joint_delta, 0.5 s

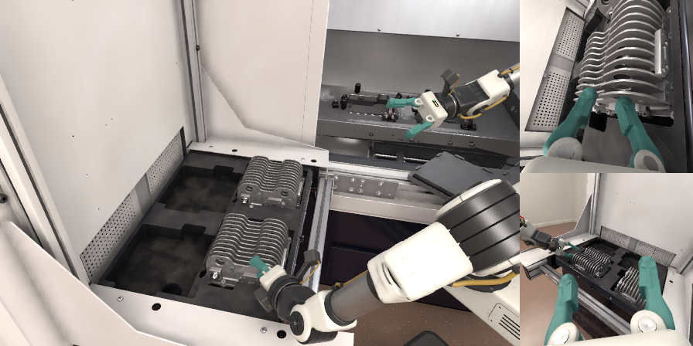R joints 70 35 99 140 103 34 2, 347 101 1156, 22 97 -9, 89 -16 42, 72. L joints 112 49 35 120 73 48 -50, 306 499 935, 94 -6 -33, -33 -28 -90, 23. Torso joints 658. Camera -132 776 1564, 68 -43 -59, -53 -85 0

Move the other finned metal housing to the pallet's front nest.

R499500500500501500500500 L506479488482471528542500
